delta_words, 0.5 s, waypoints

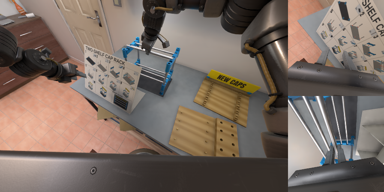R 26 325 545, -7 91 41, -45 34 -83, 10. L -345 370 382, 8 82 57, 97 -19 14, 44. Base. Head 1 54. Camera 613, 0 82 57, 100 0 0

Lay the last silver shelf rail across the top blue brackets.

R left 1 down 30 tipaway 0 close 10 L right 0 B500500500
